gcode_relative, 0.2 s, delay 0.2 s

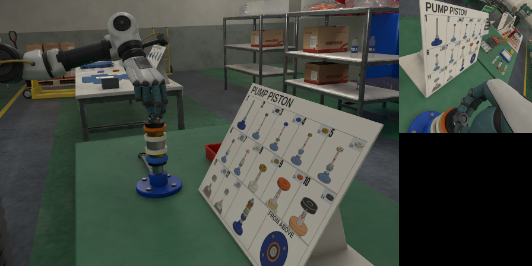R 580 -463 1003, 0 0 -100, 19 -98 0, 16, tips 15 30 125, 24 61 125, 6 62 125, -10 40 58, -22 40 53. Base. Camera 333 -1316 1209, 38 88 -29, 91 -40 -4

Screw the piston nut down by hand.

G91 G1 X-0.2 Y0.3 Z-0.2 A0.0 B0.1 C23.5 S24.4
M100 (ring) 0.0 0.0 1.0
M100 (little) -0.7 -0.4 1.7
